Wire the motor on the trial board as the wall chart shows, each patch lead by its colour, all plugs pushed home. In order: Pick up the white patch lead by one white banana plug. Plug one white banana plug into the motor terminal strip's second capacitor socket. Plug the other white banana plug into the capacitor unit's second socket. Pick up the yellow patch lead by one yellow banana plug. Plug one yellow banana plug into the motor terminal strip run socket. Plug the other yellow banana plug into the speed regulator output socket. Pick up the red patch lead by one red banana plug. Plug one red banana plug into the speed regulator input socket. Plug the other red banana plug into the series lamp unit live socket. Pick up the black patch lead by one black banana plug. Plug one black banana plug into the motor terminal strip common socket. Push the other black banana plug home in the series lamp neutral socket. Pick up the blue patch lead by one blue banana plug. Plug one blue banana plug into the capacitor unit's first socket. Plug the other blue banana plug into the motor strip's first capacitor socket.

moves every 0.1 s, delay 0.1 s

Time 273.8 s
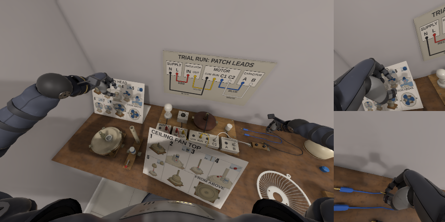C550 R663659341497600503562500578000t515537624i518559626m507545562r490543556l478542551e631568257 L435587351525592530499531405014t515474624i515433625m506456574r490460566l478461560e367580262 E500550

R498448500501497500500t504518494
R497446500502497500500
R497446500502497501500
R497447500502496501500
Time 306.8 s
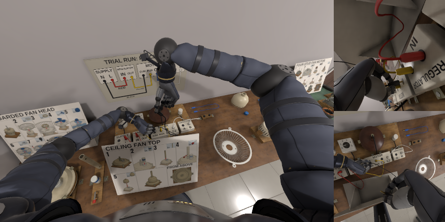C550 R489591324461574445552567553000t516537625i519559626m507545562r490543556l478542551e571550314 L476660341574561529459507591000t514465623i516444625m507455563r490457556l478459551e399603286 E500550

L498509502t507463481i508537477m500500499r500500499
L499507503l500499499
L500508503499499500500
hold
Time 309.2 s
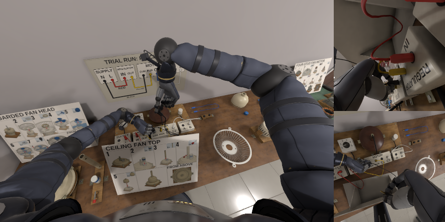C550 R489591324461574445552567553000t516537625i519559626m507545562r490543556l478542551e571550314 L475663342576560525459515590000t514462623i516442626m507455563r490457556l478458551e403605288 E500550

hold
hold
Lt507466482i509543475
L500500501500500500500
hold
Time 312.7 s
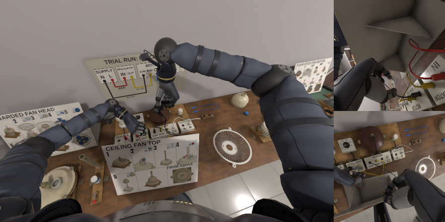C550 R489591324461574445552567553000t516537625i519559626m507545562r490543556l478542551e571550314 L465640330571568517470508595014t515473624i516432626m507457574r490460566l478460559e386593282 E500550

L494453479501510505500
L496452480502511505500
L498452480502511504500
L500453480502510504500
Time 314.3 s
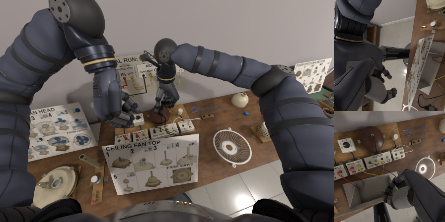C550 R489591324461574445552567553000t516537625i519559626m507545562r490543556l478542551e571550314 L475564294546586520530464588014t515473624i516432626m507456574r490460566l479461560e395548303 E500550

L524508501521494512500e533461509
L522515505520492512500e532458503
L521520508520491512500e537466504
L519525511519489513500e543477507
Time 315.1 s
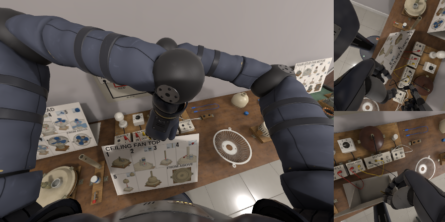C550 R489591324461574445552567553000t516537625i519559626m507545562r490543556l478542551e571550314 L491577302502567574534430563014t515473624i516432626m507456574r490460566l479461560e430520309 E500550

L503522517508494507500
L500517516504497504500
L498513516
L497512516
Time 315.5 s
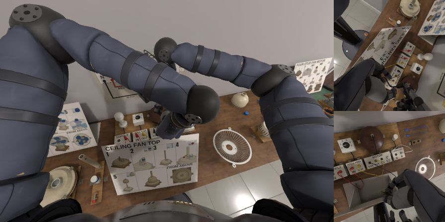C550 R489591324461574445552567553000t516537625i519559626m507545562r490543556l478542551e571550314 L493587310487556582537426556014t515473624i516432626m507456574r490460566l479461560e442521310 E500550

L497511515
L497509513
L498507510
L499504506
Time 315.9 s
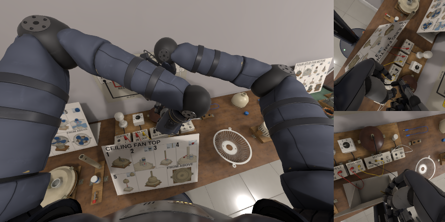C550 R489591324461574445552567553000t516537625i519559626m507545562r490543556l478542551e571550314 L492592317487556582537426557014t515473624i516432626m507456574r490460566l479461560e439525311 E500550

hold
hold
hold
hold
L498498500499503499500
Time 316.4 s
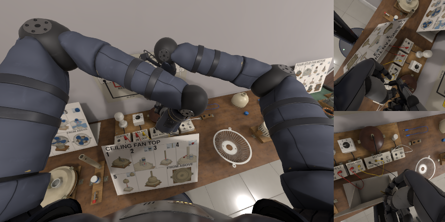C550 R489591324461574445552567553000t516537625i519559626m507545562r490543556l478542551e571550314 L492593319487556582537426557014t515473624i516432626m507456574r490460566l479461560e439526312 E500550

L495496501498506498500t501496500i500506499
L496497500498505498500
L498498500t500496500i500506500
Lt500496500i500504500
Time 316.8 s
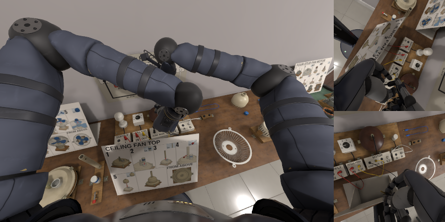C550 R489591324461574445552567553000t516537625i519559626m507545562r490543556l478542551e571550314 L491592319493558581539427556009t515470624i516436625m507456574r490460566l479461560e435525311 E500550

L501500500i500504500
Lt500496500i500505500
Lt500496500i501505500
Lt500496500i500499500
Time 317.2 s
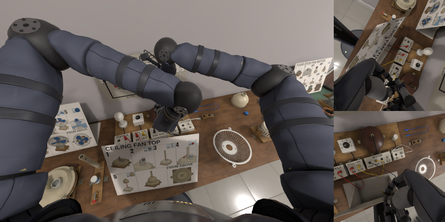C550 R489591324461574445552567553000t516537625i519559626m507545562r490543556l478542551e571550314 L490592319493558581539427556003t515467624i516441626m507456574r490460566l479461560e434525311 E500550

Lt500495498i501506497r500500499l500500499
Lt501489496i502513495m500500497r500500497l500500498
Rt503518493 Lt502485494i503519493l501500497
Li503517494m500500497r500500497
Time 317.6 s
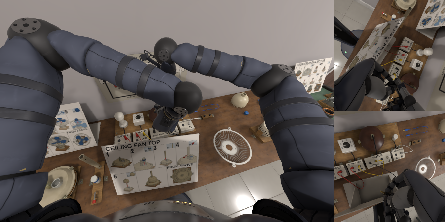C550 R489591324461574445552567553000t516537625i519559626m507545562r490543556l478542551e571550314 L491592319493558581539427556001t515465624i516442625m507456574r490460565l479461559e435526311 E500550

Lm500500497r500500497l501500497
Lm500500497
Lm500500497r500500497l500500498
Lm500500497r500500497l500500498
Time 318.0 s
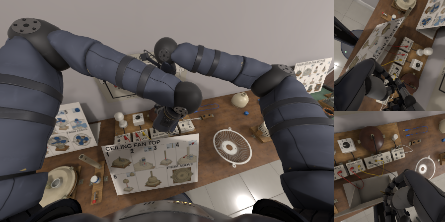C550 R489591324461574445552567553000t516537625i519559626m507545562r490543556l478542551e571550314 L491592319493558581539427556000t515465624i516443625m507456569r491460562l480461556e434526311 E500550

hold
Rt502514495i500484494 Lm500500497r499499497l500499498
Rt501505499i500495499
Rt500499500i500501500 Lt502485495m500500497
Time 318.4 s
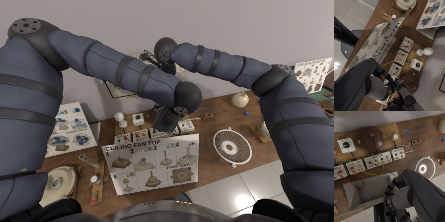C550 R489591324461574445552567553000t516537625i518559626m507545562r490543556l478542551e571550314 L491592319493558581539427556000t515465624i516443625m507456566r491460559l479461553e434526311 E500550

Rt500498500i501502500 Lr500499499l500499499
Rt500497500i500503500
Rt500496500i500504500
Rt500491499i499508499m500499505r500498504l500499504 Lm500499499r500498499l500499499
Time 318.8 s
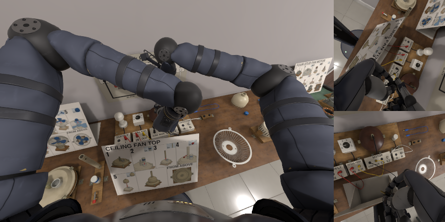C550 R489591324461574445552567553004t516535625i518562627m507545562r490543556l478542551e571550314 L491592319493558581539427556001t515465624i516443625m507456564r490459557l478459552e434526311 E500550

Ri498505499m500498507l500499503
Rt499495500m500499509r500498507l501498506
Ri498500500r500500504l500499502
R500499501m500500505r500500504l500500502
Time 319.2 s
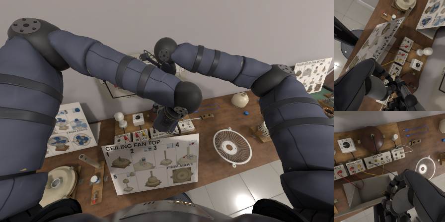C550 R489591324461574445552567553014t516526624i516568626m507543569r490541560l478540554e571550314 L491592319493558581539427556001t515465624i516443625m507455563r490457556l478458551e434526311 E500550

R503493507501500500500m500500502r500500502l500500502 L501501501501499498500
R507487515502499500500m500500502r500500502 L502502503501498495500
R510484525505497502500r500500502 L505504508502496490500
R510484533508494503500l501500502 L508508513504495485500
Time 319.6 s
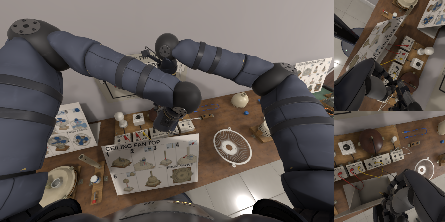C550 R490588327461574446551566554015t515526625i515568626m507543573r490541564l478540557e571548314 L491592320494558581535425556001t515465624i516443625m507455563r490457556l478458551e433526311 E500550

R511485539510493504500r500499501 L510511519506493481500e483510501
R513488542512492505500 L509512523507492478500
R514492541513491506500 L508513525508493476500
R514495539513491506500 L507514526508493475500
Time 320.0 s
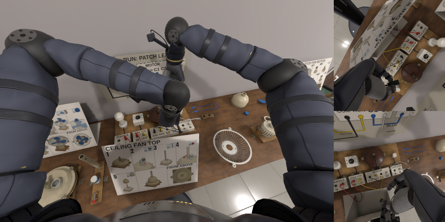C550 R495582344462579452541560568015t515526625i515568626m507543574r490540566l479540559e574545313 L495596328500552586507415552001t515465624i516443625m507455563r490457556l478458551e426531312 E500550

R515498537514491505500e512501497 L505514528509494475500
R516500536514491505500e516504495 L502514529509494476500
R518502534515490506500e519508494 L499515529509495476500
R521505532516490506500 L496516530509496475500
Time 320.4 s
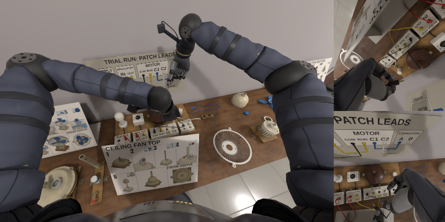C550 R502581361462585464526548584014t515526625i515568626m507543574r490540566l479540559e579547311 L498602340508539592470413539001t515465624i516443625m507455563r490457556l478458551e414543312 E500550

R524506530517490506500 L492516530509497474500
R526507528517490506500 L486516530509498474500
R530510524518490506500 L478518529509499475500
R535511519520491505500 L470520527508501475500
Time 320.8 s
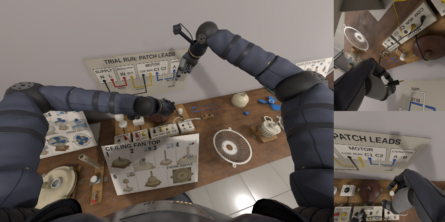C550 R512583375459589478508527596014t515526625i515568626m507543574r490540566l479540559e589552308 L495608354514523596437427526001t515465624i516443625m507455563r490457556l478458551e399560305 E500550

R539512511520492504500 L461522520505503477500
R540511503518493503500e539516471 L454523512502505480500
R538510494515495502500e536511470 L451522503498506483500
R535508488513497500500 L450521496495506487500
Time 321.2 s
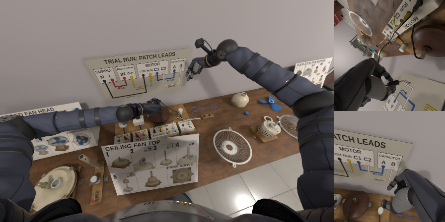C550 R529588381455589499494498600014t515526625i515568626m507543574r490540566l479540559e604561297 L480617363522510597417451525001t515465624i516443625m507455563r490457556l478458551e382576287 E500550

R531506484511499499500 L451519489493507490500
R528504482508500498500 L453519484490507492500
R525502480506501498500 L455519481488506494500
R522501478506502497500 L457519478487506496500
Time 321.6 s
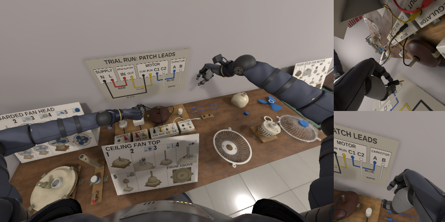C550 R543591376457589513491482598014t515526625i515568626m507543574r490540566l479540559e618564284 L459626359534517593413468538001t515465624i516443625m507455563r490457556l478458551e371574274 E500550

R520500477505503496500 L460519475486506497500
R518498476503504496500 L462519472486505497500
R516497476503504496500 L464521471485504498500
R514496476503504496500 L465522470484504499500
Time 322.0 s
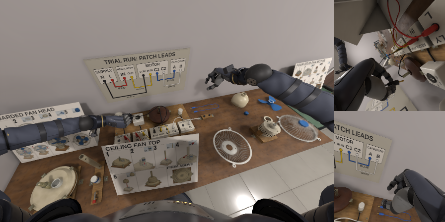C550 R552591366462590522495474597014t515526625i515568626m507543574r490540566l479540559e625563272 L441635347543532584415482550001t515465624i516443625m507455563r490457556l478458551e365566266 E500550

R513495476502504496500 L468523469484504499500
R511495478501504495500 L471523470484503499500
R508495481501504496500 L476524473486502499500
R506495485501503497500 L481523478488501499500
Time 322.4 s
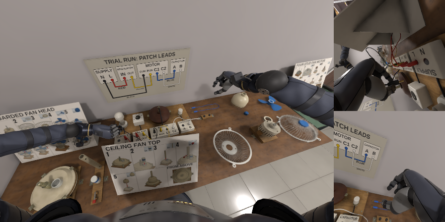C550 R558589356470591528499471596014t515526625i515568626m507543574r490540566l479540559e630561262 L427645333548550572418497557001t515465624i516443625m507455563r490457556l478458551e363564261 E500550

R504497490500502498500 L488520485492501498500
R502498494501501498500 L494517491495500498500
L498510496
R500500499500500500500 L500503499
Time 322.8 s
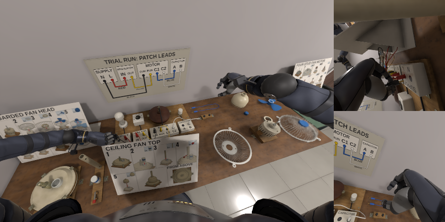C550 R560587351474592530501469595014t515526625i515568626m507543574r490540566l479540559e632560258 L420655326550558564419507558001t515465624i516443625m507455563r490457556l478458551e364567261 E500550

hold
hold
R500500500
L500501500
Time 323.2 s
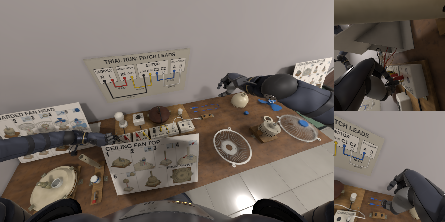C550 R560588351475592530501469595014t515526625i515568626m507543574r490540566l479540559e632560258 L420655325550558564418507557001t515465624i516443625m507455563r490457556l478458551e364567262 E500550

L500504500
L500507500
L500507501
L501506501499500500500
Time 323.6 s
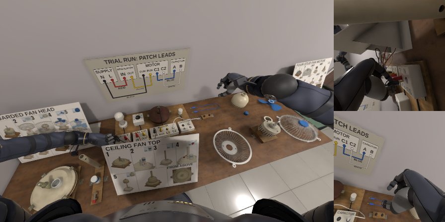C550 R560588351474592530501469595014t515526625i515568626m507543574r490540566l479540559e632560258 L420657325550558564418507557001t515465624i516443625m507455563r490457556l478458551e364568262 E500550

L501506500
L500505500
L500504499t503484494
L500503499
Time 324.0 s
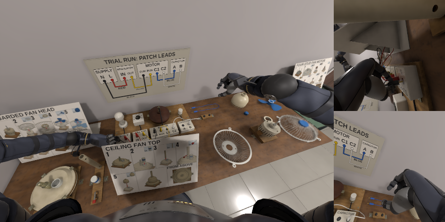C550 R560588351474592530501469595014t515526625i515568626m507543574r490540566l479540559e632560258 L421660326550559564418507557001t515465624i516443625m507455563r490457556l478458551e365570264 E500550

hold
hold
L500499501
L500496501
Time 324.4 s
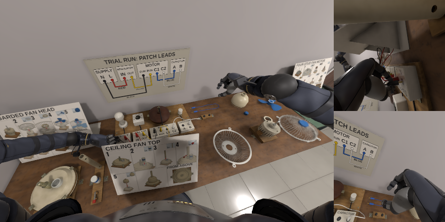C550 R560588351474592530501469595014t515526625i515568626m507543574r490540566l479540559e632560258 L421660326550558564418507557001t514464624i516443625m507455563r490457556l478458551e365570264 E500550

L500495500
L500494500
hold
hold
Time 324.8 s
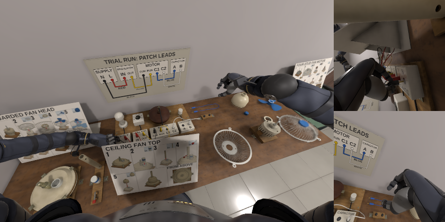C550 R560588351474592530501469595014t515526625i515568626m507543574r490540566l479540559e632560258 L421658325550559564418507557001t515465624i516443625m507455563r490457556l478458551e365569263 E500550

hold
L501502500502500499500
L502504500504500498500t504484495
L501505500
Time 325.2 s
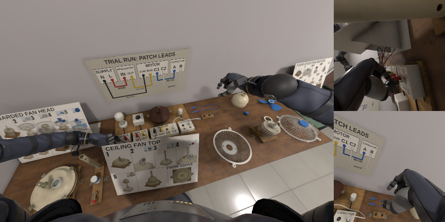C550 R560588351474592530501469595014t515526625i515568626m507543574r490540566l479540559e632560258 L421658326550558564418507557001t515465624i516443625m507455563r490457556l478458551e365569263 E500550

L500505500
L499505499
L498505499
L498505499
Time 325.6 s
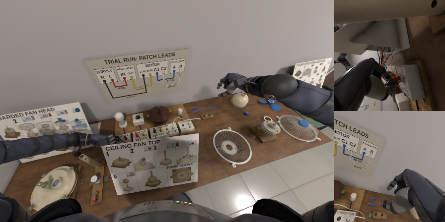C550 R560588351474592530501469595014t515526625i515568626m507543574r490540566l479540559e632560258 L421659326551555566419507558001t514464624i516443625m507455563r490457556l478458551e365571264 E500550

hold
hold
hold
L498502500
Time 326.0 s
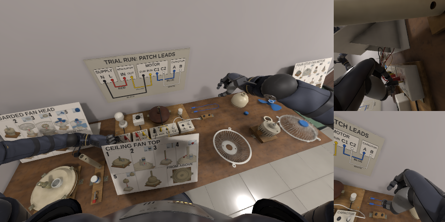C550 R560588351474592530501469595014t515526625i515568626m507543574r490540566l479540559e632560258 L421659326551555566419507558001t514464624i516442625m507455563r490457556l478458551e365571264 E500550

L498499500
L499497501t506485495
L500497501
L500497500
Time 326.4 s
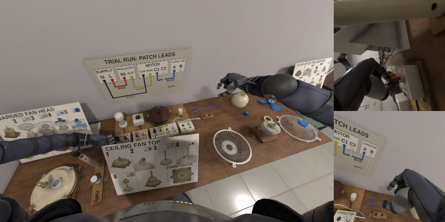C550 R560588351474592530501469595014t515526625i515568626m507543574r490540566l479540559e632560258 L421659325551555566419507558001t516465624i516443625m507455563r490457556l478458551e365570262 E500550

hold
Lt500484494i502515494
hold
hold
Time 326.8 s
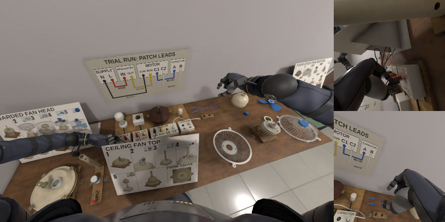C550 R560587351474592530501469595014t515526625i515568626m507543574r490540566l479540559e632560258 L421658325551556566418507558001t519465624i516443625m507455563r490457556l478458551e364569262 E500550

L497501503496500503500
L494502505493500505500
L496503504495501503500
L499504501
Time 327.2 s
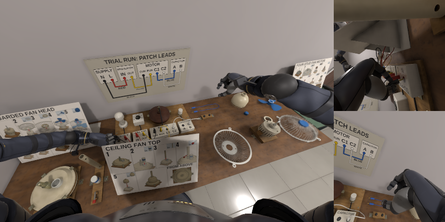C550 R560587351474592530501469595014t515526625i515568626m507543574r490540566l479540559e632560258 L419659326549561563418507557001t518465624i516443625m507455563r490457556l478458551e365569264 E500550

L501504499
L501503498
L501503498
hold
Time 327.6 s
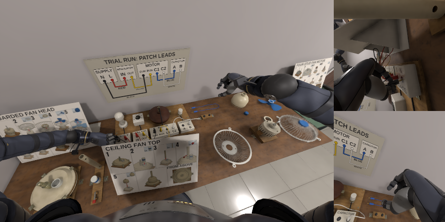C550 R560588351474592530501469595014t515526625i515568626m507543574r490540566l479540559e632560258 L420660326549562561419507558001t517464624i516443625m507455563r490457556l478458551e365569265 E500550

hold
hold
L500499500
L500496500
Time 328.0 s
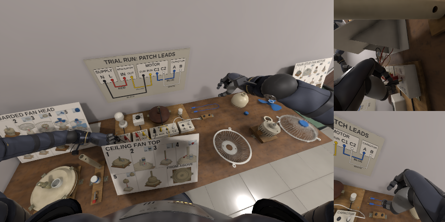C550 R560588351474592530501469595014t515526625i515568626m507543574r490540566l479540559e632560258 L420660326549562561419507558001t516464624i516442625m507455563r490457556l478458551e365569265 E500550

L500495500e499494500
L500495500t500485495i503516494
L500497500
hold
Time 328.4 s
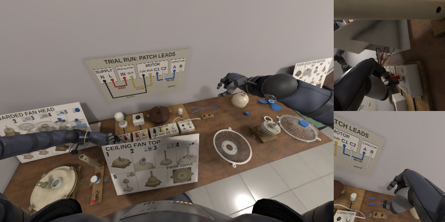C550 R560587351474592530501469595014t515526625i515568626m507543574r490540566l479540559e632560258 L420658326549562561419507558001t517464624i516442625m507455563r490457556l478458551e365567264 E500550

hold
hold
L503502500503499498500
L505504500506499496500
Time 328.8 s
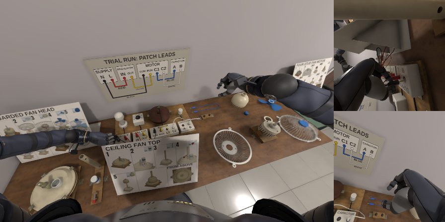C550 R560587351474592530501469595014t515526625i515568626m507543574r490540566l479540559e632560258 L420658326549562561419507558001t516465624i516443625m507455563r490457556l478458551e365567264 E500550

L504505499505500496500
L501505500
L499504499
L498504498
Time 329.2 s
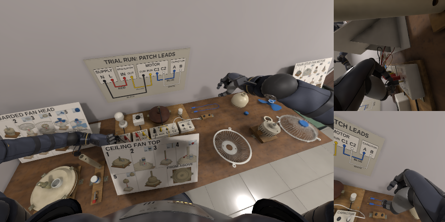C550 R560587351474592530501469595014t515526625i515568626m507543574r490540566l479540559e632560258 L421659326552556565419507558001t514464624i516442625m507455563r490457556l478458551e365570264 E500550

L498504498
L497504498t505485495
hold
hold
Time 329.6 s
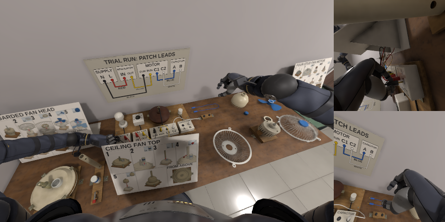C550 R560587351474592530501469595014t515526625i515568626m507543574r490540566l479540559e632560258 L421659326552555565419507558001t513464624i516442625m507455563r490457556l478458551e365570264 E500550

hold
L499501500
L499498500
L499497500
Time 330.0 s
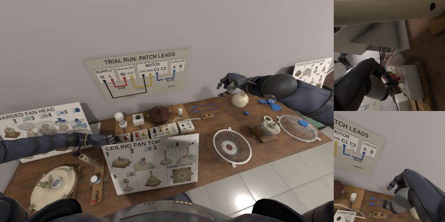C550 R560588351474592530501469595014t515526625i515568626m507543574r490540566l479540559e632560258 L421659326552555565419507558001t514464624i516442625m507455563r490457556l478458551e365570264 E500550

L500496500
hold
hold
hold
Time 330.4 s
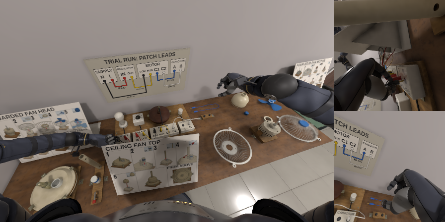C550 R560587351474592530501469595014t515526625i515568626m507543574r490540566l479540559e632560258 L421658325551556565419507558001t516465624i516442625m507455563r490457556l478458551e365569263 E500550

hold
L499499502497500503500
L499499503493500505500
L499500502492501506500
